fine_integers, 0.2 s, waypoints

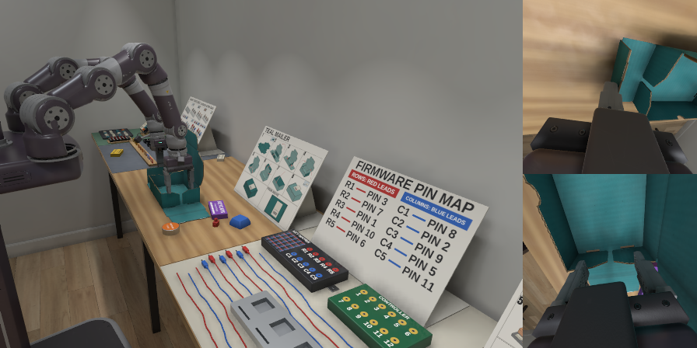R 466 -100 875, 0 0 -100, 99 -14 0, 76. L 525 196 865, -4 -22 -97, -18 -96 22, 0. Base. Camera -109 -1305 1396, 59 73 -34, 78 -62 1
46622,-9989,87500,23686,20598,20,7593,52462,19614,86504,29045,-2758,-344,0,0,0,0

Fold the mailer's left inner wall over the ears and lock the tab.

46413,-10007,86882,23680,20667,-1,7647,52431,19345,86409,28941,-2743,-371,0,12,-46,0
